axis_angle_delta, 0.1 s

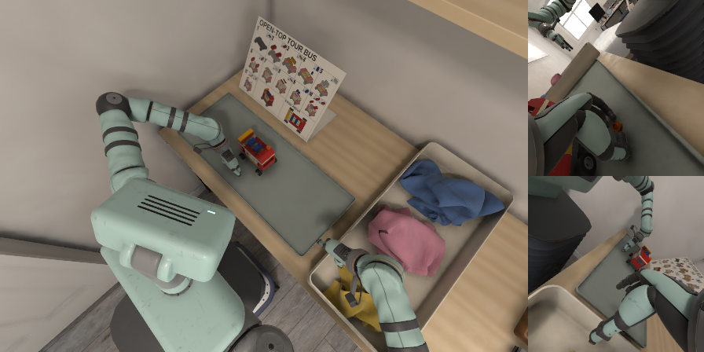R 392 -201 135, 0 0 -100, 7 100 0, 53, tips 13 -5 105, 13 84 105, 5 36 62. L 392 255 1, 0 -2 -100, 0 100 -2, 14, tips 14 -21 90, 14 -58 91, 5 -37 62. Base. Camera 227 -146 897, 24 31 -92, 72 -69 -4

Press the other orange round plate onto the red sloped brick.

right position: 0.0 0.0 0.0; gripper: 5.3; thumb: 0.0 0.1 0.1; index: 0.0 0.1 0.1; middle: 0.0 0.0 0.0
left position: 0.0 0.0 -0.1; gripper: 0.6; thumb: 0.0 -0.5 -0.1; index: 0.1 0.7 -0.2; middle: 0.0 0.0 -0.2
